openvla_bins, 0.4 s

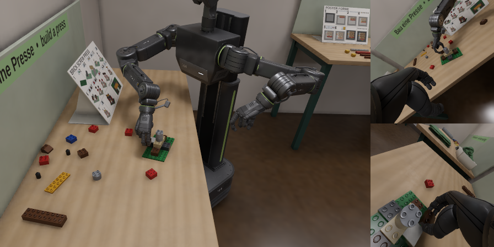R -155 69 1090, -6 77 64, -13 63 -77, 26, tips 12 20 104, 20 58 105, 4 58 105, -8 36 47, -19 35 43. L 207 14 964, -8 82 56, 99 -2 17, 40, tips 13 -13 104, 20 -66 105, 5 -65 105, -8 -34 55, -17 -32 50. Base. Camera 737, 8 -83 -56

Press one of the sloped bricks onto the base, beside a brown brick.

128 137 129 126 138 134 35 128 128 128 128 128 128 128 128 128 128 128 128 128 128 128 128 128 128 128 128 128 128 128 128 128 128 128 128 128 128 128 128 128 128 128 128 128 128 128 128
